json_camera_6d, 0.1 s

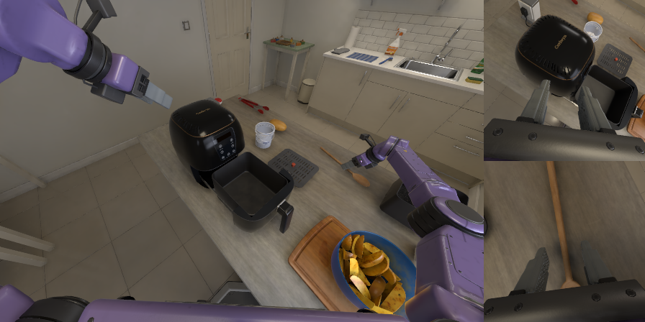R 528 17 799, -19 32 93, 89 -34 30, 49. L -198 -145 376, 26 8 96, 91 31 -28, 44. Base. Head 2 48. Camera 639, 0 -67 -74
{"right": {"position": [0.528, 0.017, 0.799], "rotation": [-0.413, -0.883, 0.225, 0.891, -0.340, 0.302], "gripper": 0.049}, "left": {"position": [-0.198, -0.145, 0.376], "rotation": [0.316, -0.949, -0.008, 0.911, 0.306, -0.276], "gripper": 0.044}, "base": [0.000, 0.000, 0.000], "head": [0.040, 0.836]}

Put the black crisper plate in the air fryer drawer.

{"right": {"position": [0.510, -0.015, 0.763], "rotation": [-0.399, -0.886, 0.237, 0.898, -0.326, 0.295], "gripper": 0.050}, "left": {"position": [-0.198, -0.145, 0.375], "rotation": [0.316, -0.949, -0.008, 0.911, 0.306, -0.276], "gripper": 0.044}, "base": [0.000, 0.000, 0.000], "head": [0.041, 0.836]}
